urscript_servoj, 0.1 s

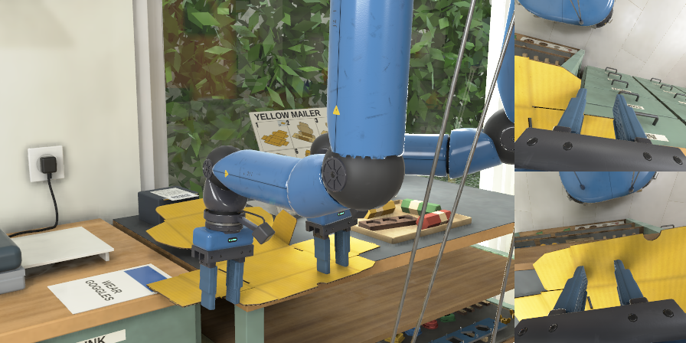R joints -28 -1 90 -3 -90 29, 383 -68 876, 0 -6 -100, 2 100 -6, 42. L joints -6 -7 95 -4 -89 5, 388 203 876, 0 8 -100, 2 100 8, 41. Torso joints 845. Base. Camera -389 766 1283, 76 -63 -19, -64 -77 -1
servoj([-0.4892, -0.0260, 1.5645, -0.0565, -1.5660, 0.5119]) # right
rq_move(142) # right
servoj([-0.0970, -0.1165, 1.6561, -0.0775, -1.5487, 0.0793]) # left
rq_move(144) # left
set_torso([0.845])
set_base([0.000, 0.000, 0.0000])

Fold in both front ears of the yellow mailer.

servoj([-0.4890, -0.0217, 1.5430, -0.0586, -1.5525, 0.5134]) # right
rq_move(140) # right
servoj([-0.1082, -0.1168, 1.6900, -0.0711, -1.5845, 0.0860]) # left
rq_move(141) # left
